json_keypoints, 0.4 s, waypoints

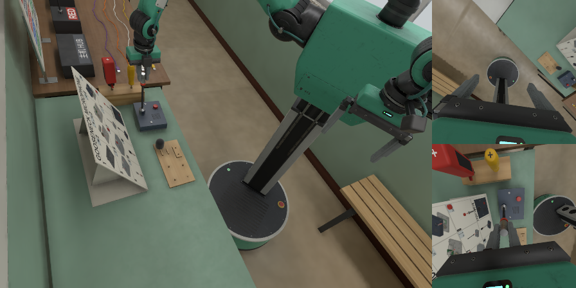R 317 -631 246, 0 0 -100, -87 49 0, 18. L 421 52 536, 0 0 -100, 0 -100 0, 110. Base. Camera 919 -108 866, -63 -16 -76, -51 83 25
{"right": {"points": [316.6, -631.2, 366.1, 333.2, -640.2, 246.1, 300.4, -621.8, 246.1]}, "left": {"points": [421.5, 51.8, 655.6, 421.3, -12.9, 535.5, 421.3, 117.1, 535.8]}, "base": [0.0, 0.0, 0.000]}

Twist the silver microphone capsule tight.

{"right": {"points": [315.9, -630.7, 366.8, 322.7, -638.1, 246.8, 309.7, -622.9, 246.8]}, "left": {"points": [421.0, 52.8, 655.8, 420.9, -12.1, 535.7, 420.8, 117.9, 535.8]}, "base": [0.0, 0.5, 0.000]}
